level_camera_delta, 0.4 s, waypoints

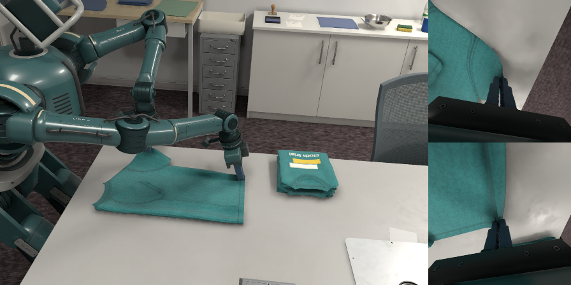R 111 799 1146, 28 96 6, 7 -8 99, 3. L -198 775 1256, 2 100 4, 9 -5 100, 5. Base. Camera 1559, 2 51 86, 100 -3 0

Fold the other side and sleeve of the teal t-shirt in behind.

R499487491511500500499 L497465472506500500502
